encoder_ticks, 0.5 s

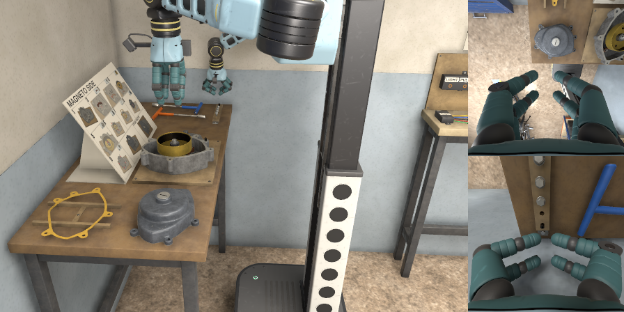R joints -13 70 -17 85 58 -60 8, 330 -553 901, 0 -19 -98, 100 0 0, 11, tips 19 -13 109, 19 14 108, -19 15 108, -19 -15 108. L joints 129 87 -121 132 -83 95 -45, 345 317 1207, 0 0 -100, 0 -100 0, 23, tips 18 20 131, 19 -19 131, -19 -20 131, -19 20 131. Torso joints 898. Base. Camera 157 1164 1520, 5 -88 -47, -100 -6 0
1895,2846,1856,3019,2703,1364,2139,11,19,-13,109,19,14,108,-19,15,108,-19,-15,108,3516,3041,674,3548,1103,3130,1532,23,18,20,131,19,-19,131,-19,-20,131,-19,20,131,898,0,0,2048

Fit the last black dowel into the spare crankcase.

1888,2844,1857,2998,2711,1381,2120,12,19,-14,109,19,14,109,-19,14,109,-19,-15,109,3516,3041,674,3548,1103,3130,1532,23,18,19,131,19,-20,131,-19,-20,131,-19,20,131,898,0,0,2048
